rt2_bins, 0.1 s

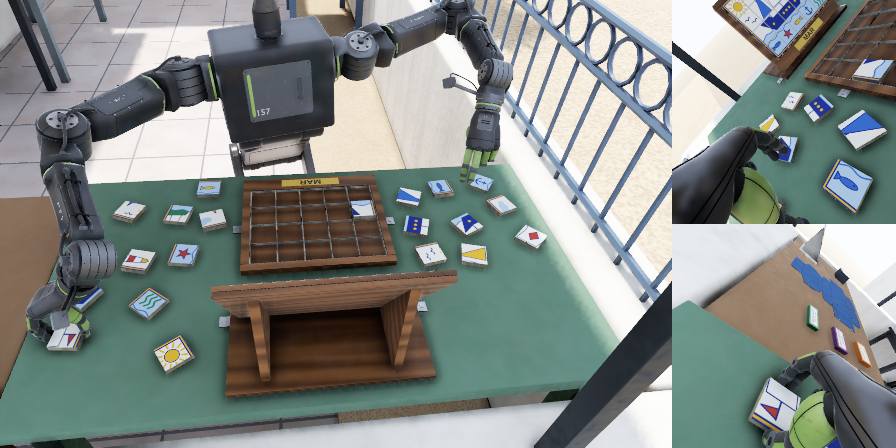R 524 -563 6, 0 -1 -100, -28 -96 0, 51, tips 15 13 124, 24 79 125, 7 79 125, -10 40 58, -21 40 53. L 341 369 91, -1 1 -100, -86 51 1, 79, tips 15 0 124, 24 -94 126, 6 -94 125, -10 -40 66, -22 -39 59. Base. Camera 1139 -234 793, -68 22 -70, 29 96 3

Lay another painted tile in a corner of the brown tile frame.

0 126 128 129 128 128 128 160 128 127 128 128 128 128 128 130 128 128 128 128 128 128 128 128 128 128 128 128 128 44 128 128 128 128 128 128 128 128 128 128 128 128 128 128 128 128 128 128
